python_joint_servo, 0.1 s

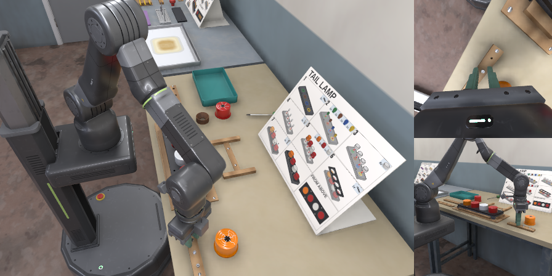R joints 58 47 77 0 55 -7, 296 -502 26, 0 0 -100, 78 62 0, 20. Torso joints 446. Base. Camera 236 -892 760, 18 70 -69, 97 -25 0
arm.servo_j([1.013, 0.821, 1.353, 0.001, 0.966, -0.114])
arm.gripper.move(0.020)
torso.move(0.446)
base.move(0.000, 0.000, 0.000)

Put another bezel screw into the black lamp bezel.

arm.servo_j([1.012, 0.821, 1.351, 0.001, 0.968, -0.113])
arm.gripper.move(0.000)
